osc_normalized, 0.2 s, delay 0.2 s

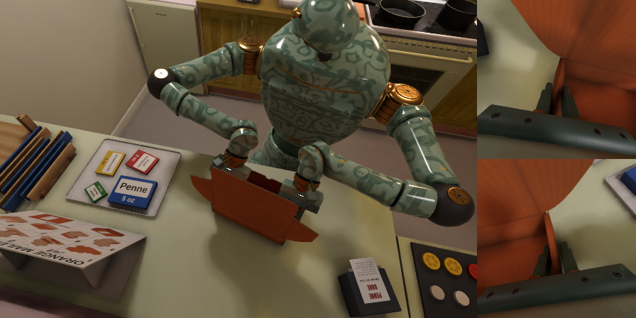R 573 -115 25, 60 -4 -80, 2 -100 6, 20. L 562 106 43, 62 6 -78, 6 -100 -3, 19. Base. Camera 852 74 711, -52 -25 -82, -48 88 4

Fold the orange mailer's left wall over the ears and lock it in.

[0.000, 0.000, 0.000, 0.000, 0.000, 0.000, 0.63, -0.002, 0.002, -0.021, 0.000, 0.000, 0.000, 0.77, 0.000, 0.000, 0.000]
